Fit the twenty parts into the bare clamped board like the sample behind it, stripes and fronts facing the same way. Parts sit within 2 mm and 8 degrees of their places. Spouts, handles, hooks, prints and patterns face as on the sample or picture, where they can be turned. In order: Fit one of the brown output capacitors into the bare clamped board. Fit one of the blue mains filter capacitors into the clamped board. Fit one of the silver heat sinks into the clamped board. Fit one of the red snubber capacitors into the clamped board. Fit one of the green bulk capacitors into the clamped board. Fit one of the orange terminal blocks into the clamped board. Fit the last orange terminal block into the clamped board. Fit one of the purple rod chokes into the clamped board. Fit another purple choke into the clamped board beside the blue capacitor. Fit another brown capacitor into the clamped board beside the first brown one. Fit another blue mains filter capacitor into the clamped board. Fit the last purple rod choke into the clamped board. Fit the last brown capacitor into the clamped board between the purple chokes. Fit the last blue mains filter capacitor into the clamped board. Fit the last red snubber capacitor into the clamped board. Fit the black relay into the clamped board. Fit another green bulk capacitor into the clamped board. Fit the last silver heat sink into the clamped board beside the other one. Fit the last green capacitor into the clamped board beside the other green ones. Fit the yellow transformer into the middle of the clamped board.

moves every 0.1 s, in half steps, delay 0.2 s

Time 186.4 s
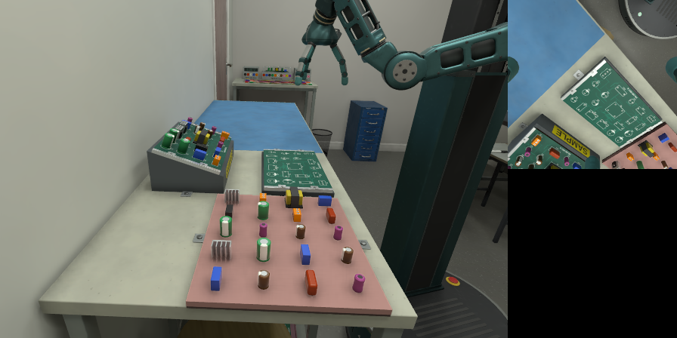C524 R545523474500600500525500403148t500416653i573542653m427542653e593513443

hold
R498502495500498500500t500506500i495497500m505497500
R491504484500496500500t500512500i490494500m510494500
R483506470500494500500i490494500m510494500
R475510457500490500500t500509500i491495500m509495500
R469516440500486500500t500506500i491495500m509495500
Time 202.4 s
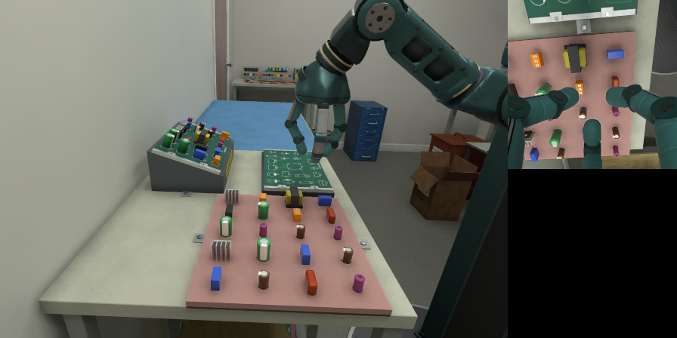C524 R528547380500600500581500441032t500476652i521512653m479512652e602518368

R507500485500496500500 B504500490
R506500487500496500500 B504500490
R506500487500496500500 B504500491
R506500487500496500500 B503500492
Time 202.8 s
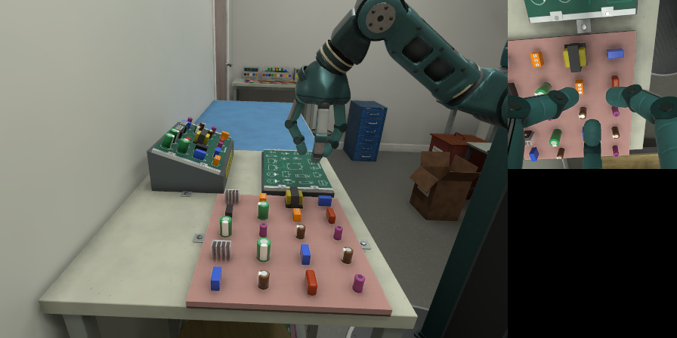C524 R528547380500600500581500441032t500476652i521512653m479512652e602518368

R505500489500496500500 B503500493
R503500490500496500500 B503500493
R503500490 B502500493
R503500490498498499500 B502500494
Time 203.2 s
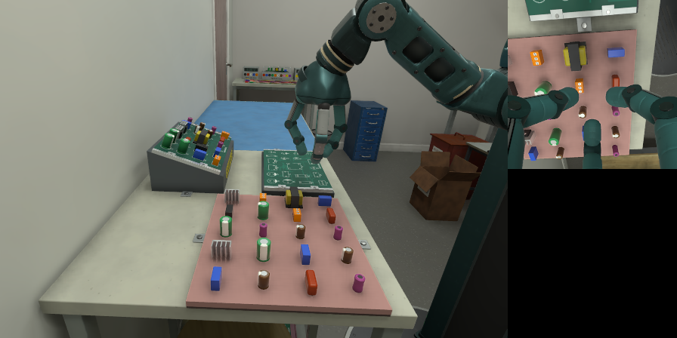C524 R528547379500600500581501442032t500476652i521512653m479512652e602518367

R504500493498496499500 B502500495
R504500493 B502500496
R502500492 B501500497
R501498494500498500500 B501500497
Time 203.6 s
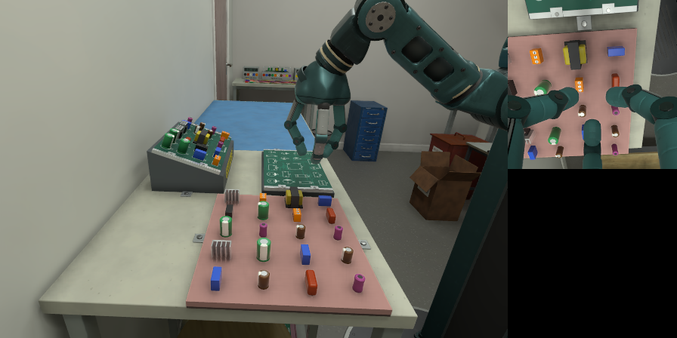C524 R528547379500600500581500442032t500476652i521512653m479512652e601519367

R502498497
R502500497 B501500499
hold
R499500497
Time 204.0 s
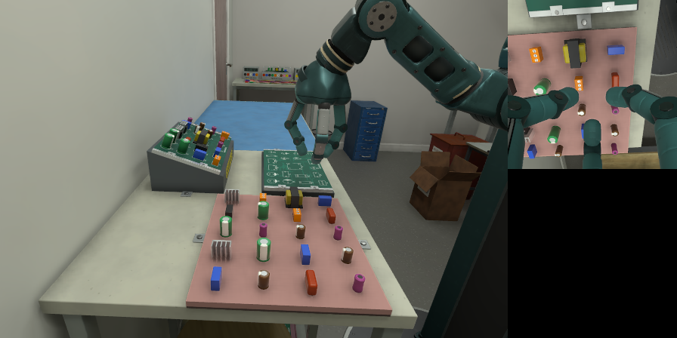C524 R528547378500600500582500442032t500476652i521512653m479512652e601519367

R499500497500498500500
R501500498
R501500498
hold
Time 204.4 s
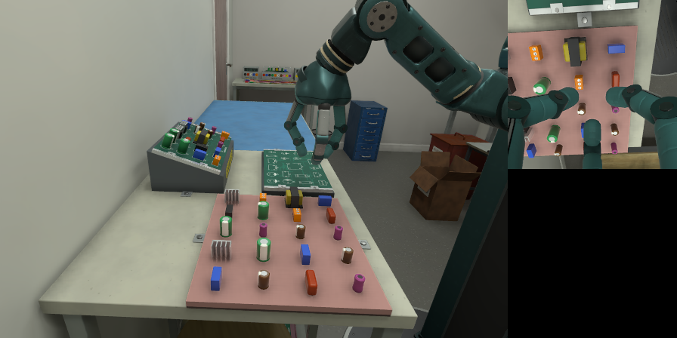C524 R528547378500600500582500443032t500476652i521512653m479512652e601519367

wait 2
E513502
E539507
E573514
E604520
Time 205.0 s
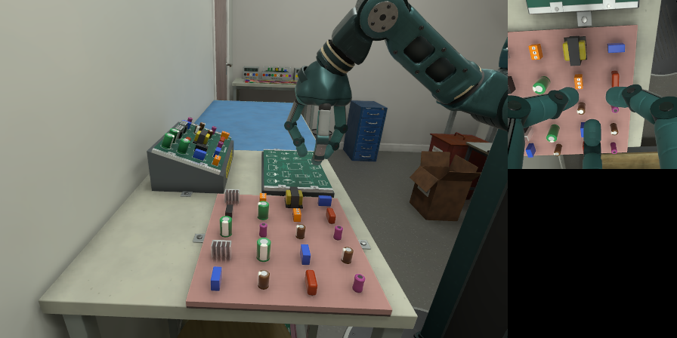C524 R528547378500600500582500443032t500476652i521512653m479512652e601519367

E625524
E632526
E624524
E602520
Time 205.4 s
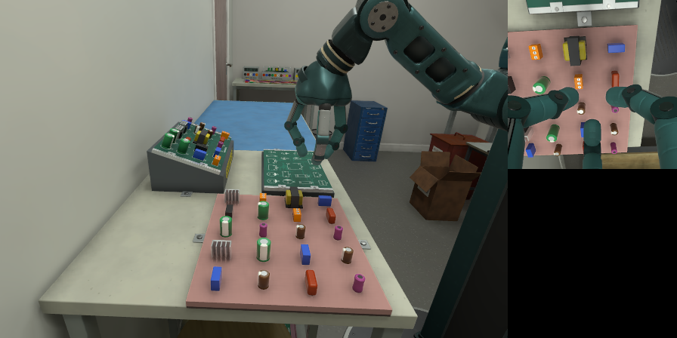C524 R528547378500600500582500443032t500476652i521512653m479512652e601519367

E569513
hold
hold
hold
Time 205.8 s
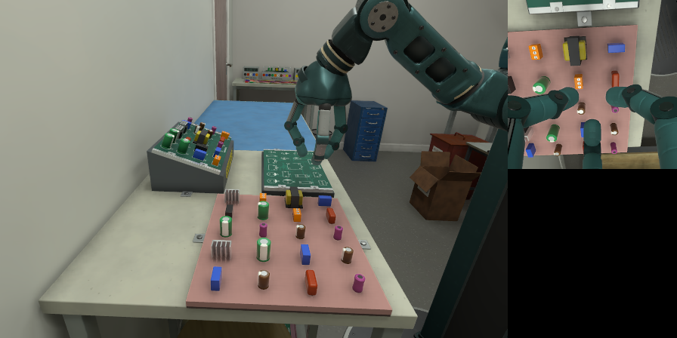C524 R528547378500600500582500443032t500476652i521512653m479512652e601519367

hold
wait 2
R500500498i499500500
R497500490500496500500t500504500i496498500m504498500
R493500481500494500500
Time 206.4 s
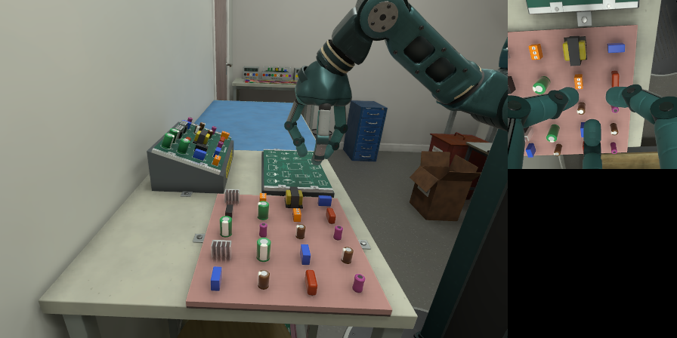C524 R528547378500600500582500443032t500476652i521512653m479512652e601519367

R487500463500488500500t500504500
R481502448500484500500t500507497i490494495m509495496
R477510437500480500500t500501500i499499500m501499500
R477522433500478500500t500505498i492495496m507496497
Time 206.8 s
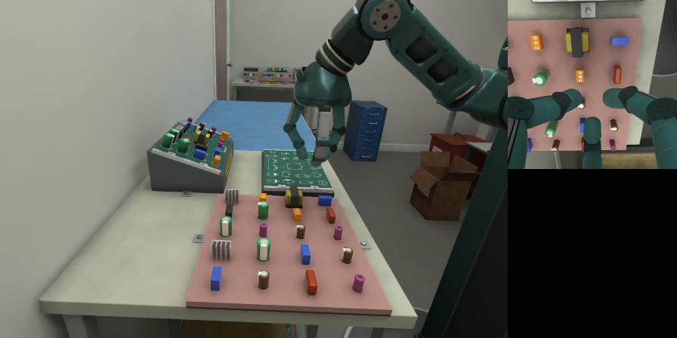C524 R526547373500600500585500447024t500480652i518510653m482510652e600518366

R480538444500482500500t500497502i504502502m497502502
R487548463500488500500
R493548481
R499542492498498502500
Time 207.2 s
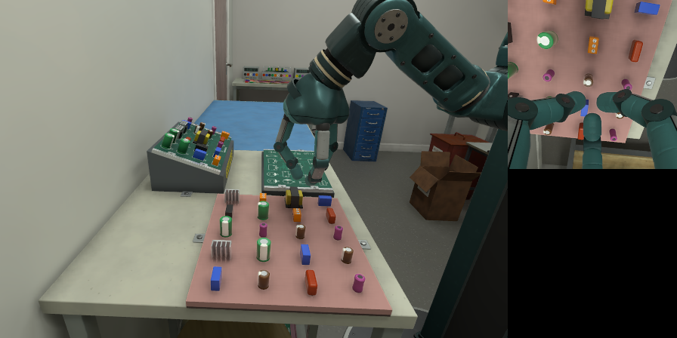C524 R522552360501600500592500460013t500484651i512507650m487507650e598518364

R500530498
R500518500
R500508502500500500500
hold
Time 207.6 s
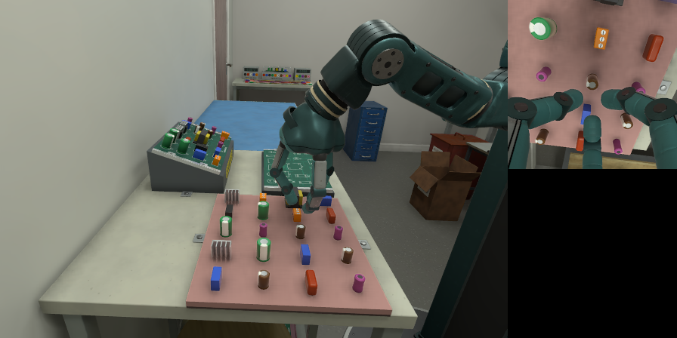C524 R521561357500600500593500463022t500480653i516509652m484509652e600518364

R500500500
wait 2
R500506500
R500514500
R500528500
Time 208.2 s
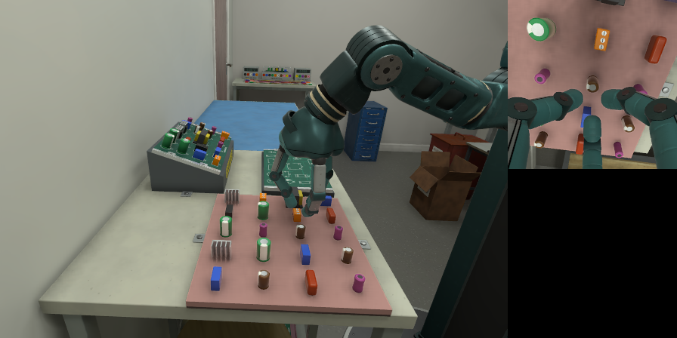C524 R521562357500600500593500463022t500480653i516509652m484509652e600518364

R500540500
R500542500
R500536500
R500526502
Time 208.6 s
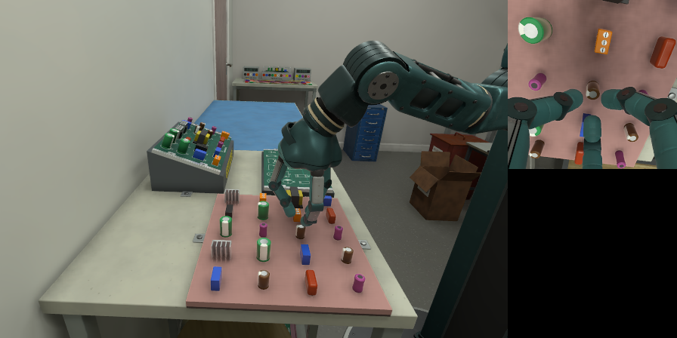C524 R521569357500600500593500463022t500480653i516509652m484509652e601519364

R500516502
R500508500
hold
hold
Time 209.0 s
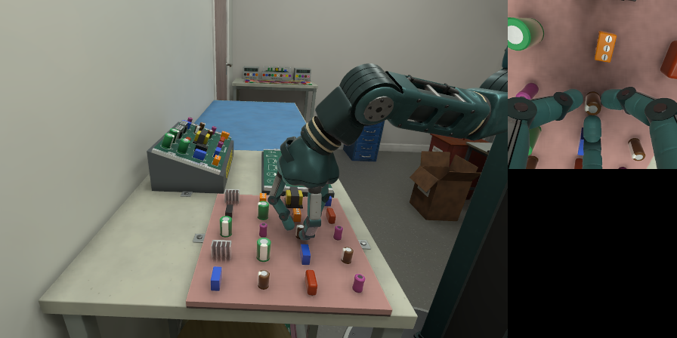C524 R521574357500600500593500463022t500480653i516509652m484509652e601519364

hold
Rt500505500i496498500m504498500
hold
Rt500505500
Rt500505500i496498500m504498500
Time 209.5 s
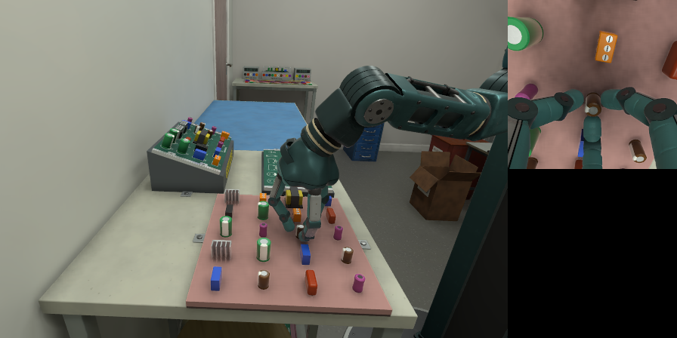C524 R521574357500600500593500463016t500484653i514508652m486508652e602519364

Rt500501500i499500500m504498500
Rt500503498i496498498m504498498
Rt500506496i492495495m507496495
Rt500508495i490494494m509495494
R500494500t500506497i493496496m507496496
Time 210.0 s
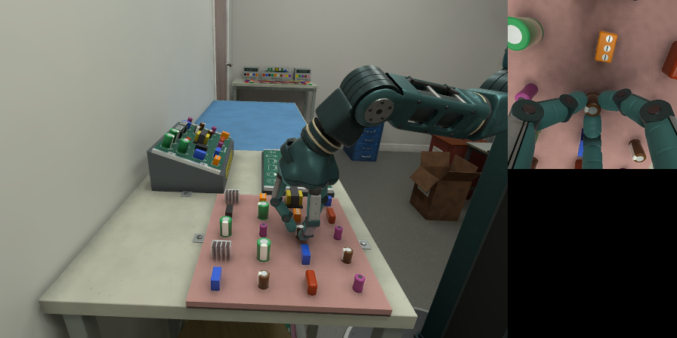C524 R521574357500600500593500463012t500486652i513507652m488507652e602519364

R500482500
R502468512500506500500
R504458530500514500500i492496496
R508460555500526500500
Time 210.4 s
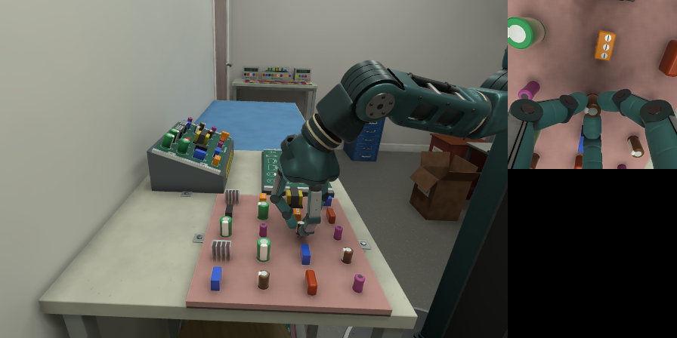C524 R521572357500600500593500463012t500486652i513507652m488507652e602519364

R509468582500540500500t500506497
R512478601500550500500i492495496m507496496
R514490613500556500500t500507497i491494495m508495496
R514498617500560498500t500508497i490494495m509495495
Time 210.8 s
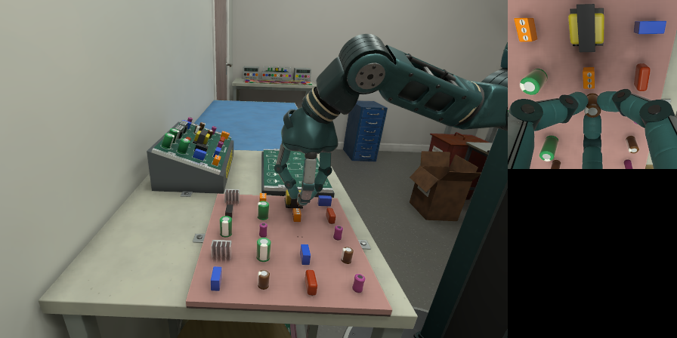C524 R522564372500600500581500442012t500486652i513507652m488507652e602519366

R514500619502560498500
R514500619502558500500
R512500619502558500500t500508496
R514500619502558500500
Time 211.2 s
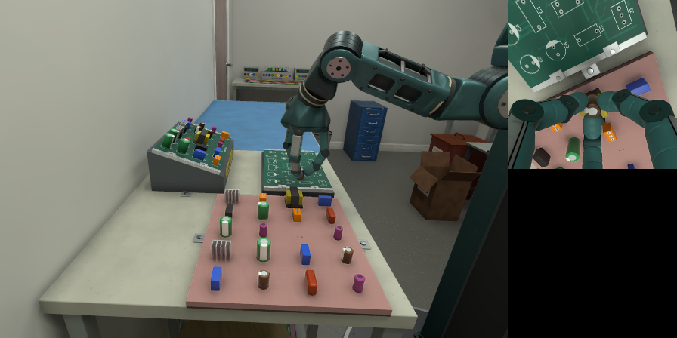C524 R526563401500600499543499410011t500486652i512507652m488507652e597518371

R514500619502558500500
R514502613502556498500
R512502605502552498500
R511504593502546500500
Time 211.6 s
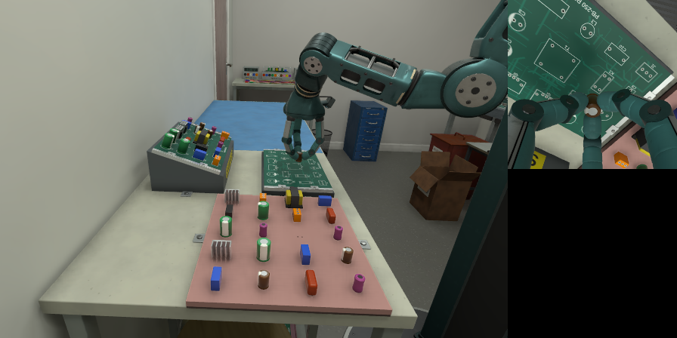C524 R529563424500600499505499400011t500486652i512507652m488507652e590515378

R509508580502540500500
R507514564502532500500
R504520546502522500500
R504524528502514500500
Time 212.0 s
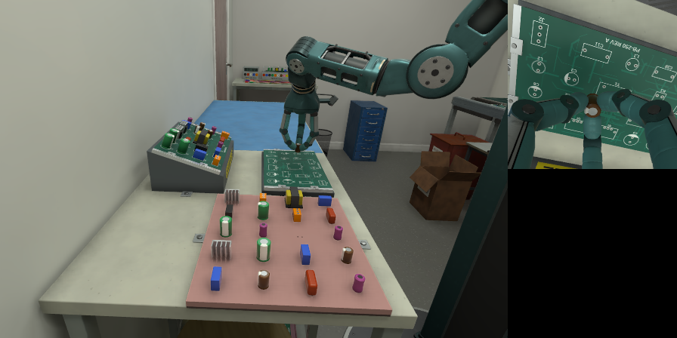C524 R531565444500600499471499404011t500486652i512507652m488507652e582510389

R502522512
R500516500
hold
hold
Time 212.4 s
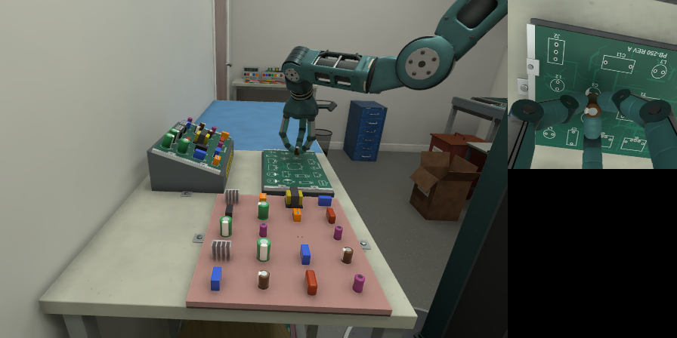C524 R532570449500600500463500407011t500486652i512507652m488507652e578507394

hold
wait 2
R500502500500500498500
R500504500499500496500
R498506500
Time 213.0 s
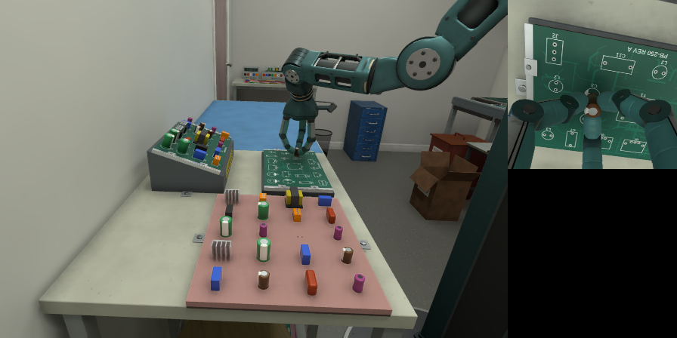C524 R532570449500600500463500407011t500486652i512507652m488507652e578507393

R498510500
R500512500
R502508500
hold
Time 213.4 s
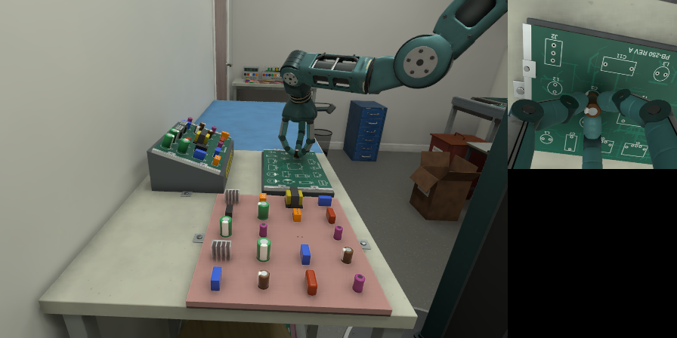C524 R532572449502600500463501407011t500486652i512507652m488507652e577506394

Ri490493494
hold
R500502500
Rt500504499i495497498m505498498
Rt500500501i500500501m501500500
Rt500499500i501501500m499500500
Rt500498500i501501500m499501500
R500502500t500498499i502501499m498501499
Rt500497500i502501500m498501500
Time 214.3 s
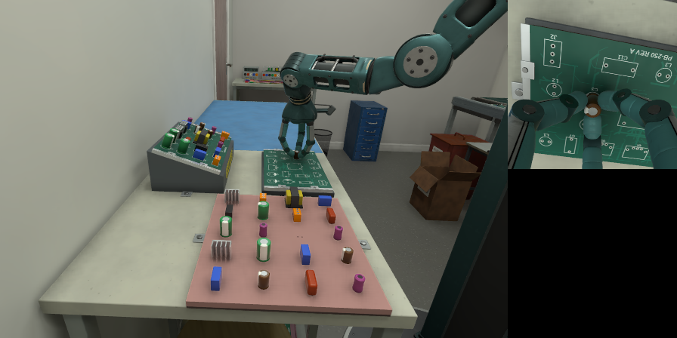C524 R532572449502600500463501407013t500485653i513508653m487507652e577506394

Rm498501500
Rt500498500
R500498500i501501500m498501501
Rt500499500
R500498500
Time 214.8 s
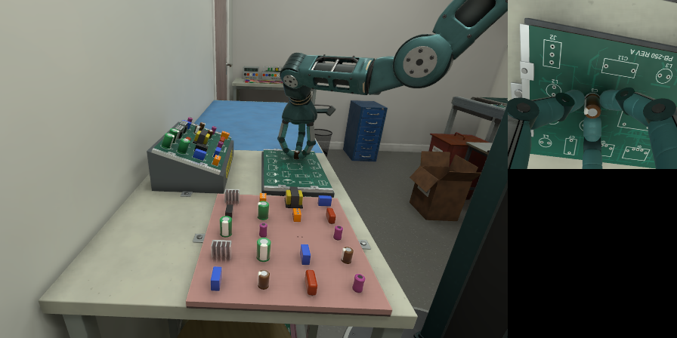C524 R532573449502600500463501407019t500482653i515509652m485509652e577506394

hold
R500492500
R500480498
R502468488500496500500
R504458471500488500500
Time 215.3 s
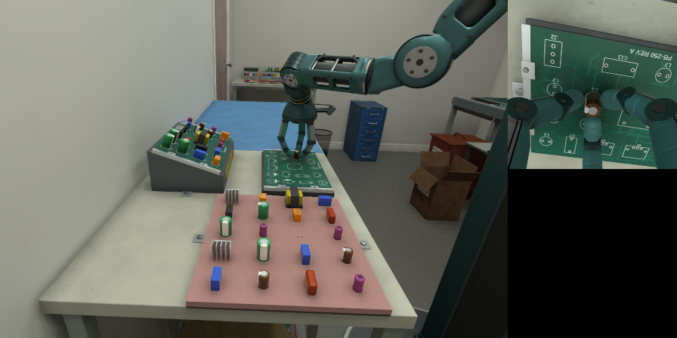C524 R532571449502600500463501407021t500481652i516509652m484509652e578506394

R507456451498480500500
R511466430498472500500
R512478408500464500500
R513490389500456500500
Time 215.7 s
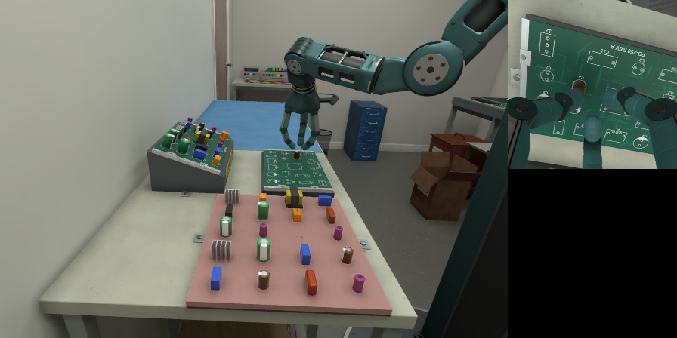C524 R533563443502600500471500404021t500481652i516509652m484509652e581510389

R516498379498452502500
R517500375498450502500
R518504378498450500500
R516512385498454500500
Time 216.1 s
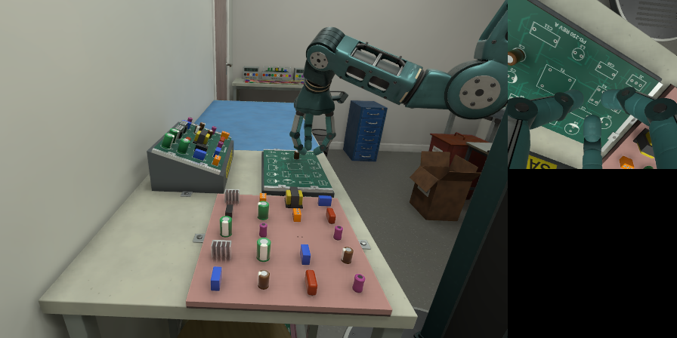C524 R536560419501600500503500400021t500481652i516509652m484509652e595517376

R513526401498460500500
R509540420498468500500
R507548445498478500500
R504550467498486500500
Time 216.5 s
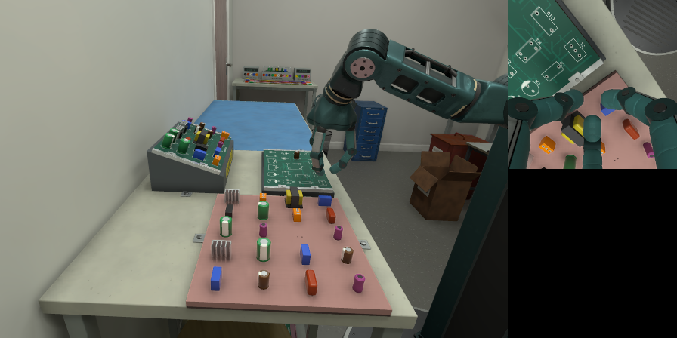C524 R539563395501600501537501407021t500481652i516509652m484509652e609519368

R502544486
R499532496
R500518500
R500506500
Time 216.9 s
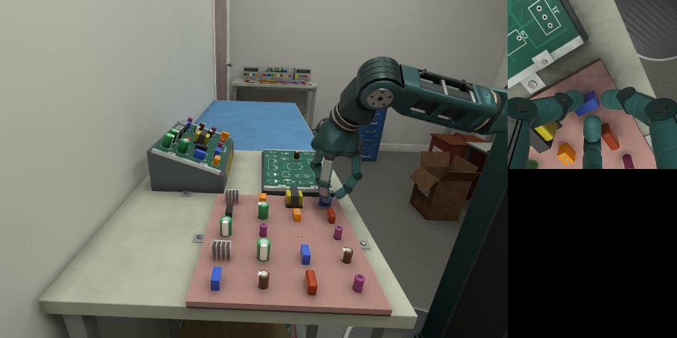C524 R540574386501600500548500412021t500481652i516509652m484509652e614520367

hold
R500500500
hold
Rt500505500i496498500m504498500
hold
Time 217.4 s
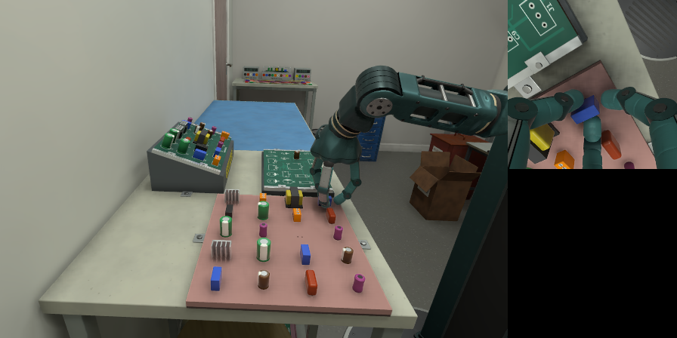C524 R540575386500600500547500412021t500481652i516509652m484509652e614520367

Rt500505500m505497500
Rt500505500i496498500m505497500
Rt500500499i496498501m500500499
Rt500499499i496498500m500500499
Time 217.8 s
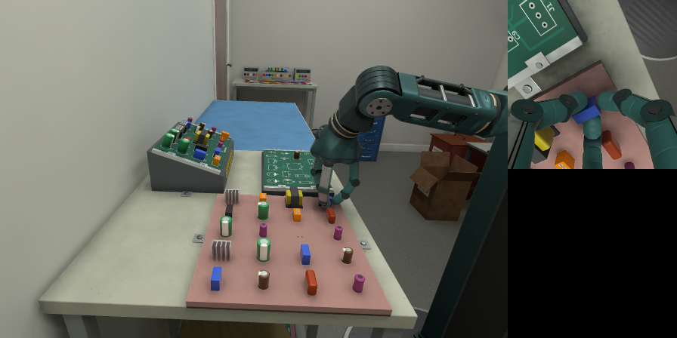C524 R540575386500600500547500412014t500485653i513507652m487508653e614520367

Rt500504498i498499498m505497497
Rt500508497i495497496m510494496
Rt500509497i495497496m511493495
Ri494497497m510494496
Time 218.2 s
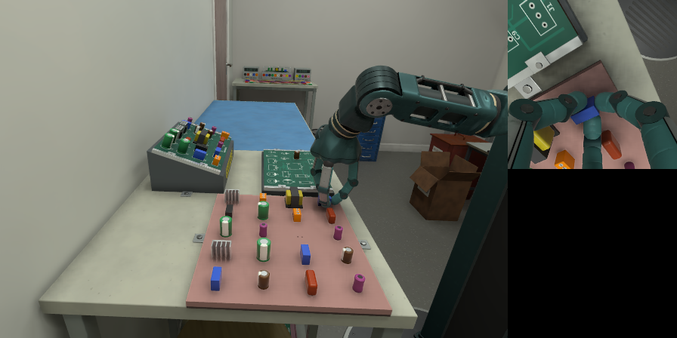C524 R540575386500600500547500412011t500486652i511506652m487507653e614520367

R500494500
R500482500t500508497m510494495
R494472515m510493495
R485466538500500502500i494496496m510493494
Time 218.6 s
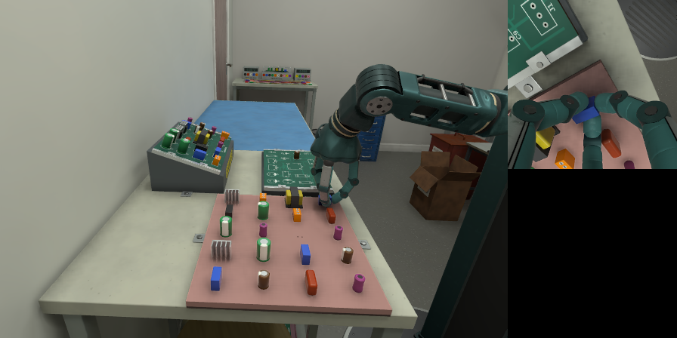C524 R540574386500600500547500412010t500486653i510506652m488507653e614520367

R476470564m510493494
R468478587t500509496m510493494
R462488604500500502500m511493494
R457496613i493496496m511492493
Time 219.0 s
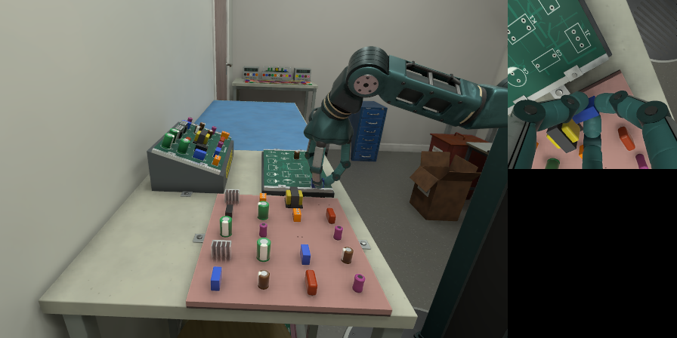C524 R535567399499600500547500412009t500487653i510506651m488507653e607519369

R457500615t500510495i492495496m512491493
R458500617503500504500m512491493
R459498613m512491493
R462498604m512491493
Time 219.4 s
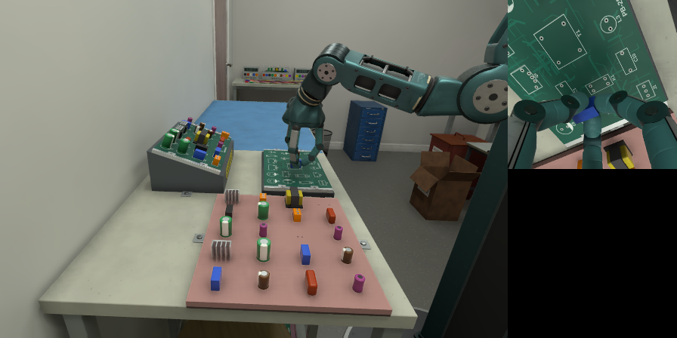C524 R527567421499600499547500412009t500487653i510506651m488507653e597517375

R464502594500500502500m512491493
R469504581m512491493
R475506566503500504500m512491493
R481510549m511491493
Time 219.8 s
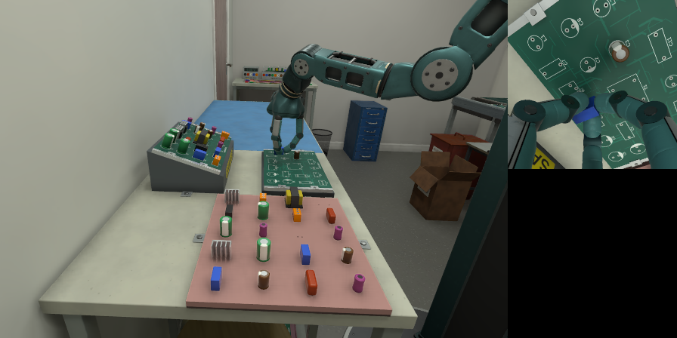C524 R519567444497600499547500412009t500487653i510506652m488507653e584511388

R488514532m511491493
R494516513m511491493
R498514502m511490493
R500508498m511490493
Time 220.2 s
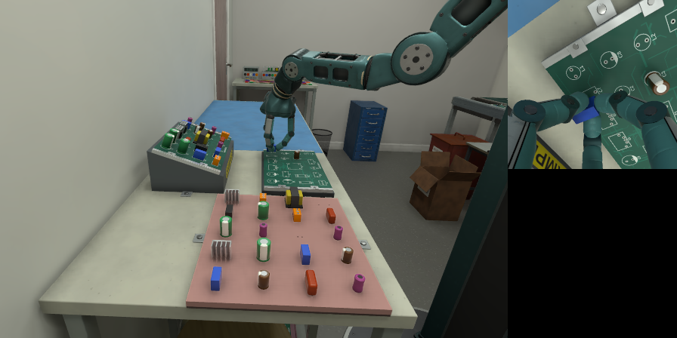C524 R515570453496600500547502412009t500487653i510506652m488507653e577505397

Rm511490493
Rm511490493
Ri493495496m511490493
R502500500500498502500m511490493
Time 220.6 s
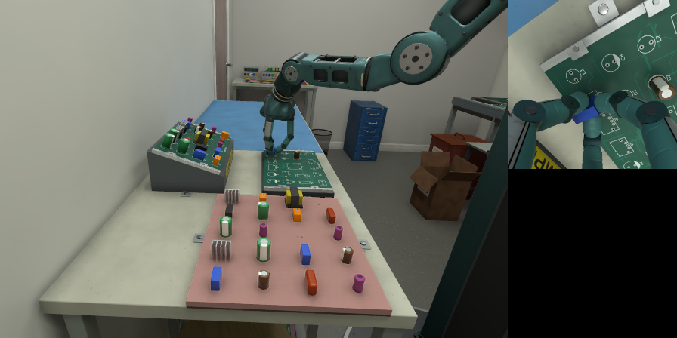C524 R515571453496600500547502412009t500487653i510506652m488507653e577505397

R502500500501496504500m511490493
R502504500t499510495m511490493
R502508500t499510495m511490493
R502510500t499510495m511490493
R500510500t499510495i493496496m511490493
